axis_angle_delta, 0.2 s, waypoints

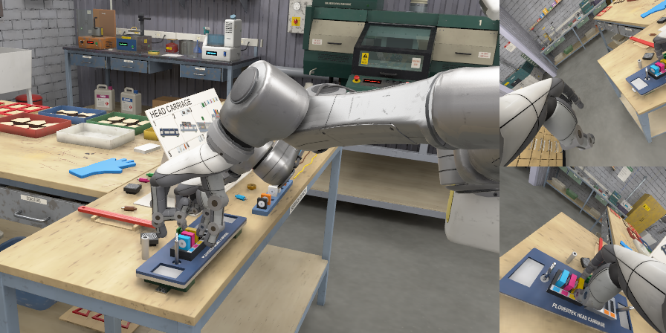R 607 232 79, 1 0 -100, 100 1 1, 9, tips 16 34 133, 16 69 135, 7 49 68, -11 46 61. L 432 511 230, 0 0 -100, -97 -24 0, 37, tips 13 -14 134, 16 -88 136, 7 -47 80, -11 -43 71. Base. Camera 54 1060 551, 43 -85 -31, -88 -47 5

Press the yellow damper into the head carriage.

right position: -0.2 -0.2 -1.5; rotation: -0.53 0.73 -0.44 0.4; gripper: 0.0; thumb: 0.8 4.4 -2.3; index: 1.1 -4.7 -2.8; middle: 0.0 0.0 0.0; ring: 0.0 0.0 0.0
left position: 0.0 0.0 0.0; gripper: 3.7; thumb: 0.0 0.0 0.0; index: 0.0 0.0 0.0; middle: 0.0 0.0 0.0; ring: 0.0 0.0 0.0
base: 0.0 0.0 0.0
